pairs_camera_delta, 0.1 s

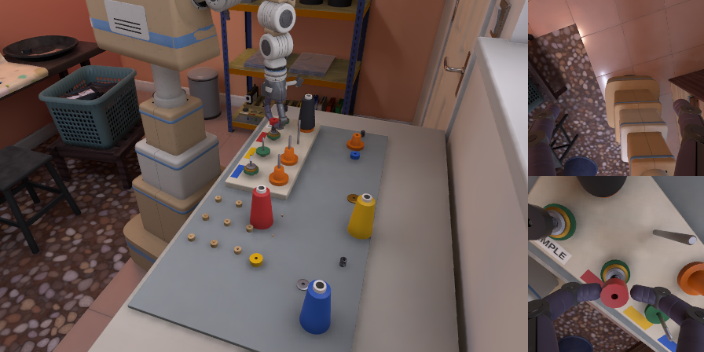R 30 -151 1103, -1 80 60, 38 56 -74, 28, tips 0 -22 130, 0 22 130. L -222 -732 1679, 0 80 60, 82 34 -45, 126, tips 0 75 146, 0 -74 147. Base. Camera 1480, 0 -80 -60

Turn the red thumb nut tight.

R: position x=+0 y=+0 z=+1 rotation rx=+0.0 ry=+0.8 rz=+0.7 grip=-4 thumb thumb_x=+0 thumb_y=-2 thumb_z=+0 index index_x=+0 index_y=-5 index_z=+0 | L: position x=+0 y=+0 z=+0 | base forward=+0 left=+0 turn_left=+0.0
